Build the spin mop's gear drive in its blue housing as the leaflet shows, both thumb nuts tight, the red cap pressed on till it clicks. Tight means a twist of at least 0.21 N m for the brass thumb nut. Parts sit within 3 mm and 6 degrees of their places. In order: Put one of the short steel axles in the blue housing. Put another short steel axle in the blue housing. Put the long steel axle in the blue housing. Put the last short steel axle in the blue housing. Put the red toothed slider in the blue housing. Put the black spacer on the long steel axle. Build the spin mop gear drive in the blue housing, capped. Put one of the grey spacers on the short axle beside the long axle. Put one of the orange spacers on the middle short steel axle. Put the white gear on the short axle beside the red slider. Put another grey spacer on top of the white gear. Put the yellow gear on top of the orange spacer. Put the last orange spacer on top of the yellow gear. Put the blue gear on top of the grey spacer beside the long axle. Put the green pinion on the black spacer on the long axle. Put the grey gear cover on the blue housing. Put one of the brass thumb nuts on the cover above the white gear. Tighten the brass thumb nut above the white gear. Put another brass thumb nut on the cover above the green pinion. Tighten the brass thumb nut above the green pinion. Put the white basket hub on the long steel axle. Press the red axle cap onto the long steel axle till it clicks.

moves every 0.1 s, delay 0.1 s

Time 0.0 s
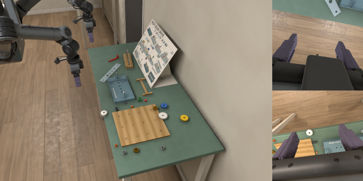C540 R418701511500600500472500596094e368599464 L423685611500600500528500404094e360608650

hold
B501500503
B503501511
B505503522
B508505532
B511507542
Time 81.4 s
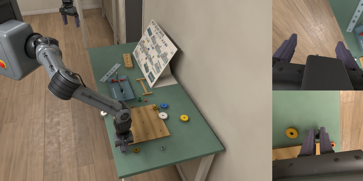C540 R486751431500600500404500472015e434630418 L389671632500600500590500456094e317593611

R497473541
R496484550
R495490555e511504505
R496491555
R496491554
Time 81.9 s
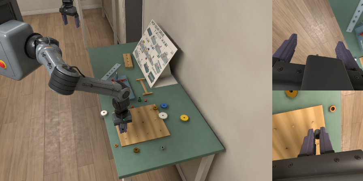C540 R484741458501600500404500472015e437628420 L389671632500600500590500457094e317594611

R496491553
R496491553e525509516
R495491554e526510517
R496491554e529511522
R496491554e531510527
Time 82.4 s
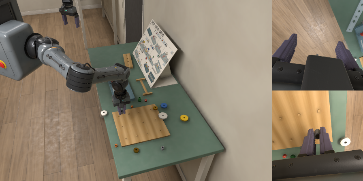C540 R482736488500600500404500472015e452632430 L389671633500600500590500457094e317593611

R496491554e531510529
R496490554e531510534
R496491554e530510537
R496491553
R495491553
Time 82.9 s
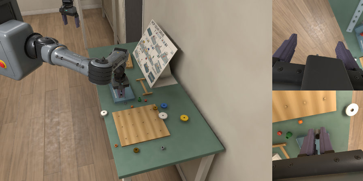C540 R479731518500600500404500472015e468638450 L389671632500600500590500457094e317594611

R496491554
R496491554
R496491553
R496497552
R496505548
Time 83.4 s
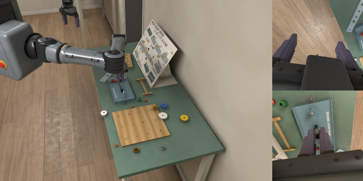C540 R477727547500600500404500472015e479642477 L389671632500600500590500457094e317594611

R497517536
R498527522e502506524
R499530510
R500527503
R500518500
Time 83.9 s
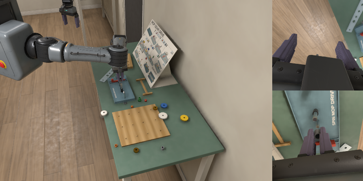C540 R475739559500600500404500472015e480646491 L389671633500600500590500457094e317594611

R500508500
R500503500
hold
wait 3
R501501500
R501502500
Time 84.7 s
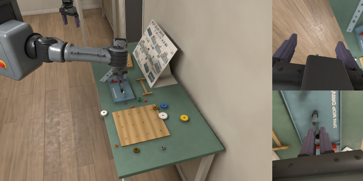C540 R475742559500600500404500472015e480647491 L389671632500600500590500457094e317594611

R500503500
R500503500
R500503500
R500503500
R500504500
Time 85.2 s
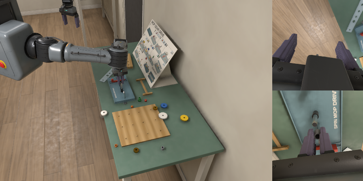C540 R476743559500600500404500472015e480648492 L389671632500600500590500457094e317594611

R500503499
R500502499
hold
hold
hold
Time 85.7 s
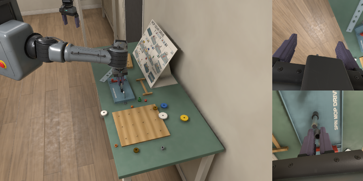C540 R476745559500600500404500472015e480648492 L389671633500600500590500457094e317594611

R500505500
R500510500
R499516500
R500520500
R500517500
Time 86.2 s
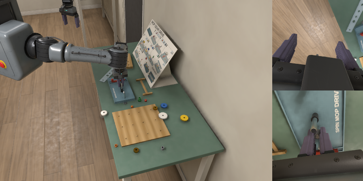C540 R476751559500600500404500472015e479651493 L389671633500600500590500457094e317594611

R500511500
R500507500
R500503500500500500510
hold
hold
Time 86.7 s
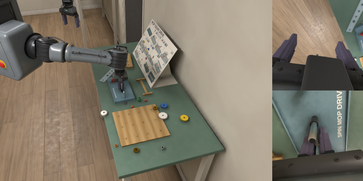C540 R475755559500600500404500472015e479652494 L389671632500600500590500457094e317594611

hold
hold
hold
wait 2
R500490500
R500477500
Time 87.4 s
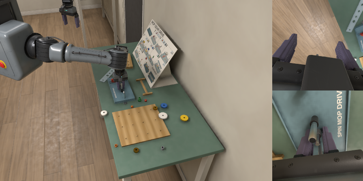C540 R475753559500600500404500472025e479651493 L389671633500600500590500457094e317594611

R501462500
R500452497500501500505
R500451487500504500500
R500457474500507500500
R499473460500510501500
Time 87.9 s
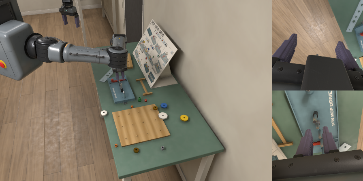C540 R476729553501600501403501478030e479643483 L389671633500600500590500457094e317594611

R499490450499513501500
R499502445499515500500
R499507446500515500500
R499509446500515501500
R499508446500515501500e475492452
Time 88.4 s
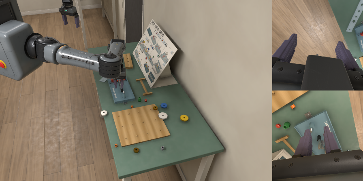C540 R475729524500600500400500505030e471638455 L389671632500600500590500457094e317594611

R499508446500515500500e472493455
R499508446500515500500e468492456
R499508446500515500500
R499509445500515500500
R500508446500515500500
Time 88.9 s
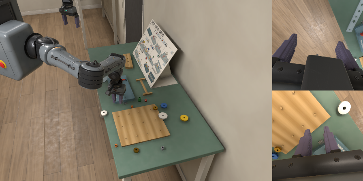C540 R475734494500600500406500534030e453632431 L389671632500600500590500457094e317594611

R500508446500515500500e464492473
R499508446500515500500e463495475
R499508446500515500500e464493478
R499508446500514500500e466494482
R500508446500514500500e470496486
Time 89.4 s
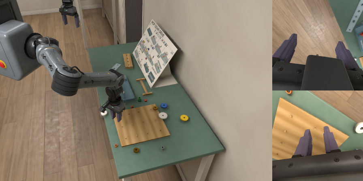C540 R475738464500600500419500559030e433628418 L389671633500600500590500457094e317594611

R500509447500515500500e472497488
R500511451500514500500
R499516464499510500500e492499497
R499520480499505500500e505498502
R500515493500502500500e508499503
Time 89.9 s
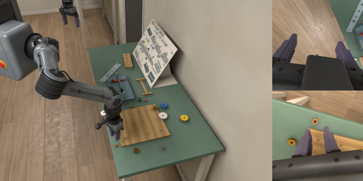C540 R475746442500600500433500575030e426627415 L389671632500600500590500457094e317594611

R501508498
hold
hold
hold
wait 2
R499500501
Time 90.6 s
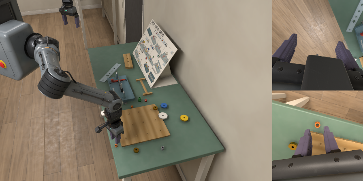C540 R475748441500600500434500575030e427628415 L389671632500600500590500457094e317593611

hold
hold
hold
R500510499
R500521498
R501526500
